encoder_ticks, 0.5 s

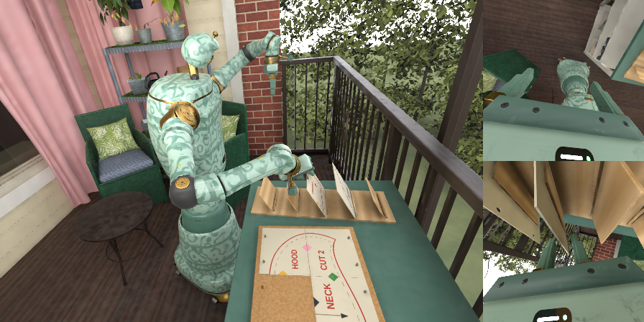R joints 46 66 -39 110 -104 61 95, 524 -258 126, 44 61 -66, -86 7 -51, 30. L joints 135 51 -97 115 163 -124 109, 394 223 321, 0 0 -100, 0 -100 0, 110. Torso joints 300. Base. Camera 458 -1077 654, -17 86 -49, 98 14 -10
2566,2802,1607,3298,863,2737,3124,30,3582,2633,949,3359,3905,633,3285,110,300,0,0,2048

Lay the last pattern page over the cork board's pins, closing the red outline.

2566,2797,1605,3290,862,2735,3119,0,3582,2633,949,3359,3905,633,3285,110,300,0,0,2048
